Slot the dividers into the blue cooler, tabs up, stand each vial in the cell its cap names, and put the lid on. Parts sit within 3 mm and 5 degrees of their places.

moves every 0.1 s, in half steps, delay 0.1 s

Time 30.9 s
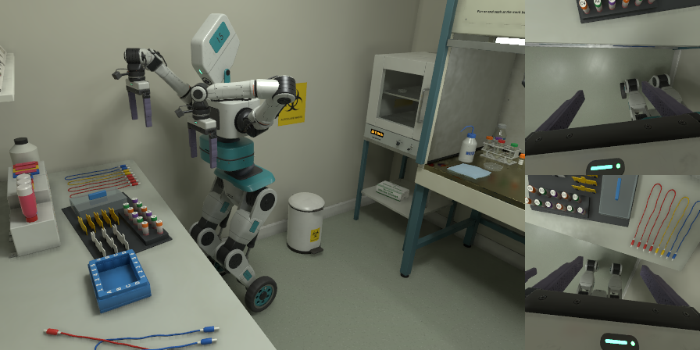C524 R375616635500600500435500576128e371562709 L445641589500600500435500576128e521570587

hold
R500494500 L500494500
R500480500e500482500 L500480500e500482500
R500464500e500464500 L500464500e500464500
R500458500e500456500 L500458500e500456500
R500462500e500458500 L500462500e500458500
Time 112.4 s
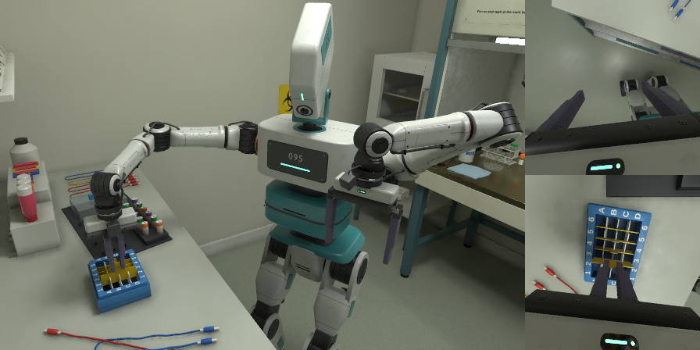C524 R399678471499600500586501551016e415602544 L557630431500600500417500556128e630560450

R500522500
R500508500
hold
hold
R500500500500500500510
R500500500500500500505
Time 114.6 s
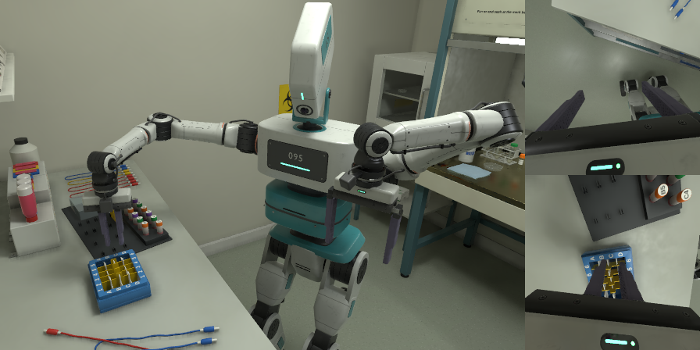C524 R388672496500600500598500520028e413599565 L557630431500600500417500556128e630559450

R467500580500538500500
R467500580502538499500
R466500578502536499500
R464500579500536500500
R465500581500536500500
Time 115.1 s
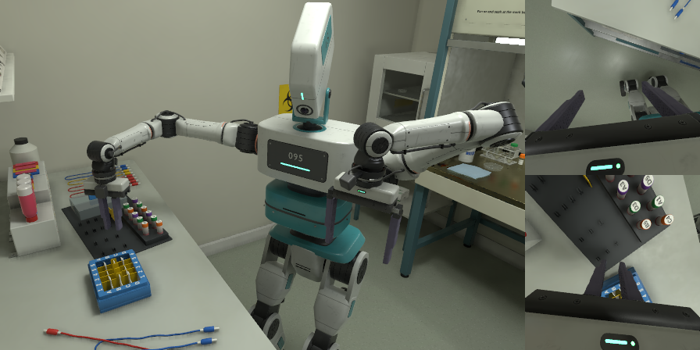C524 R379672518500600500599500484028e415602583 L557630431500600500417500556128e630559450

R467500580500536500500
R466500578500536500500
R467500580503536501500
R467500580503538501500
R466502578500538500500
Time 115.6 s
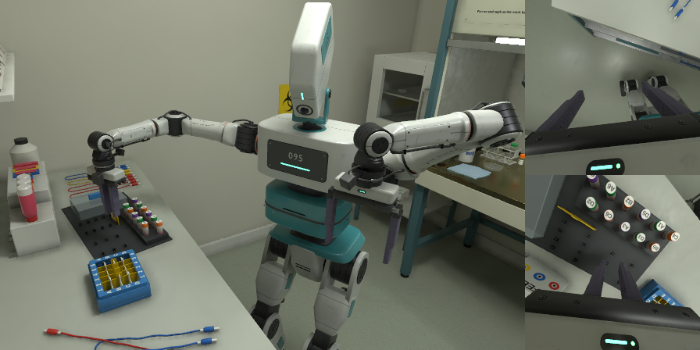C524 R370672540500600500587500451028e420605596 L557630431500600500417500556128e630559450

R465502581500536500500
R465504581500536500500
R468508577502534499500
R471514569503524501500
R475520559501514502500
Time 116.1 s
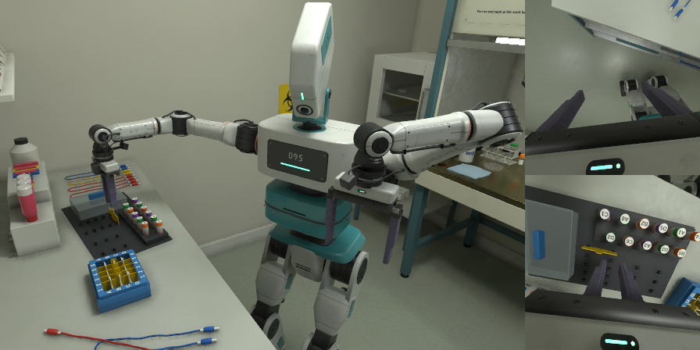C524 R362673562501600500567499425028e424607603 L557630431500600500417500556128e630559450

R483524539
R492522520500502500500
R498512505
hold
hold
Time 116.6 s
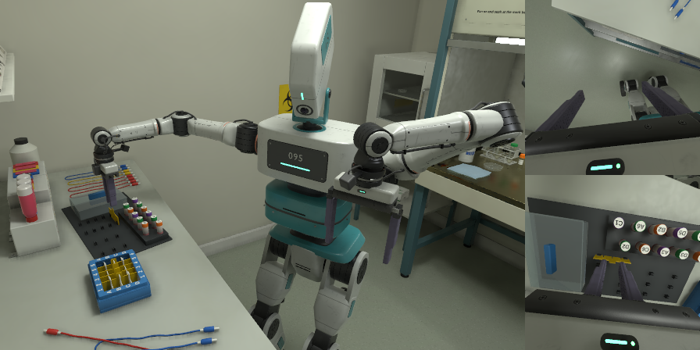C524 R359678569500600500563499422028e425608605 L557630431500600500417500556128e630559450

hold
R500506500
R500514500
R500526500
R499532498
R499528498
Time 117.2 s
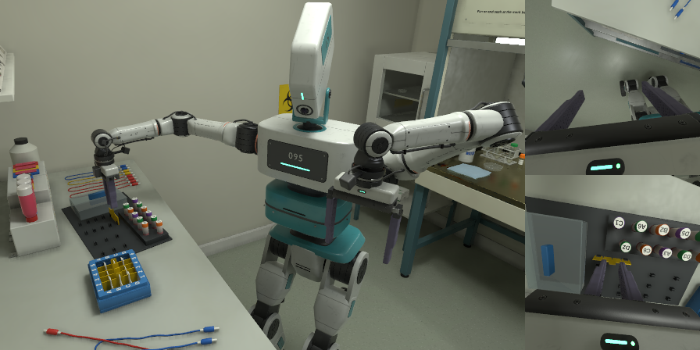C524 R359681569500600500563500422028e424608605 L557630431500600500417500556128e630559450

R500518500
R500508500
R500502500
hold
R500500500500500500472
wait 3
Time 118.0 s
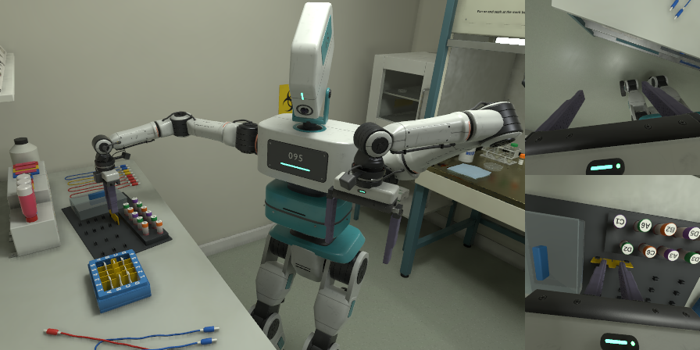C524 R359685569500600500563500422028e424608605 L557630431500600500417500556128e630559450

hold
hold
hold
hold
R500490500
R500476500
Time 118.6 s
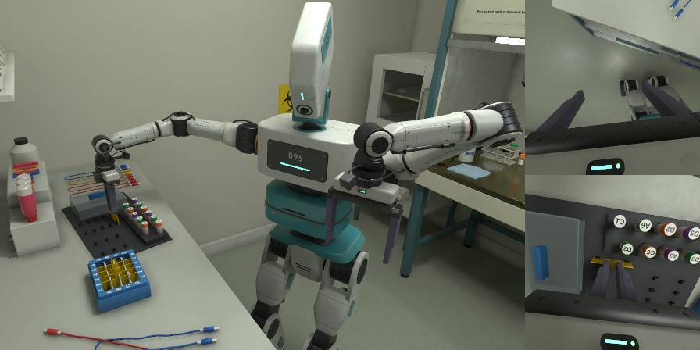C524 R359685569500600500563500422016e424608605 L557630431500600500417500556128e630559450

R500454500
R501434497
R508420483
R515420466502496499500
R524440444503484501500
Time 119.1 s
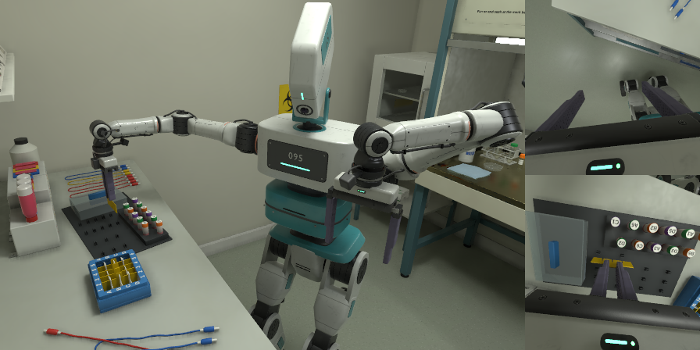C524 R360669567500600500563500423016e425607605 L557630431500600500417500556128e630559450

R532466427501470502500
R535486419501464502500
R536496417500464500500
R536502417498464501500
R538502416499464503500
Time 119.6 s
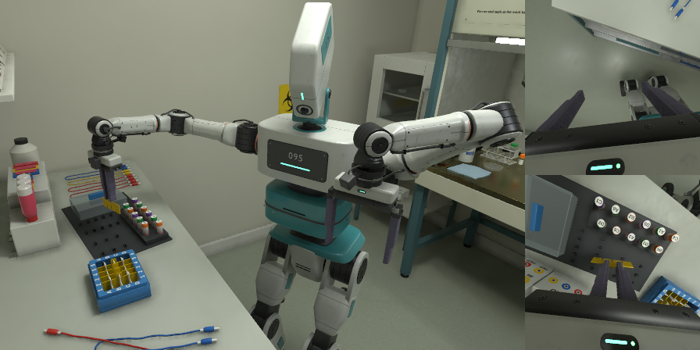C524 R368662546498600501583502444016e422606600 L557630431500600500417500556128e630559450

R538500416499464503500
R537500418499464503500
R537500418501464502500e487486458
R536500417501464502500
R535498415499464503500
